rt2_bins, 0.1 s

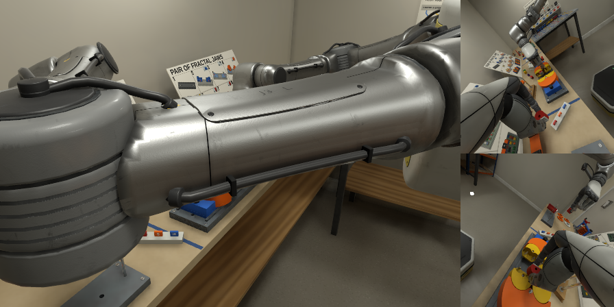R 535 -47 93, 0 1 -100, 1 100 1, 8, tips 16 32 134, 17 65 136, 7 48 69, -11 46 61. L 589 273 184, 0 -1 -100, -9 100 -1, 8, tips 16 -33 134, 17 -65 136, 7 -48 68, -11 -46 61. Base. Camera 115 663 533, 46 -76 -45, -86 -52 0

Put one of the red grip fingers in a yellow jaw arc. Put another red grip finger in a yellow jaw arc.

0 128 128 128 128 128 128 255 128 128 128 128 128 128 128 128 128 128 128 128 128 128 128 128 128 128 255 128 128 128 128 128 128 128 128 128 128 128 128 128 128 128
